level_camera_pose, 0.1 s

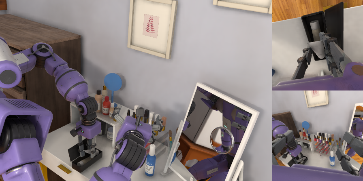R 41 498 873, 8 7 99, 93 36 -10, 128. L -160 842 1103, 2 100 2, -82 1 57, 32. Camera 1604, 3 42 91, 100 -7 0
R510625468508507599593536490128 L460711526502600502418501557032

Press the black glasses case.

L460712526502600502418500557024
